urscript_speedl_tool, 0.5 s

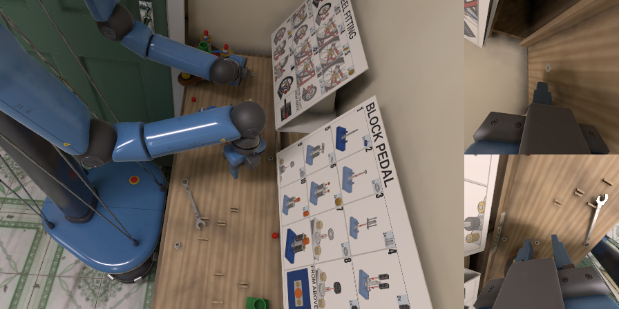R 107 744 413, 7 100 2, -83 7 -55, 40. L 129 812 859, 38 60 71, -19 80 -57, 0. Base. Camera 865, 9 85 52, 99 -11 0

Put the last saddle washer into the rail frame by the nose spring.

speedl(in_tool([0.251, 0.134, 0.015, 0.10, 0.09, -0.90]), a=5) # right
rq_move(144) # right
speedl(in_tool([0.035, -0.053, 0.013, -0.91, -0.26, -1.00]), a=5) # left
rq_move(174) # left
set_base([0.000, 0.000, 0.000])
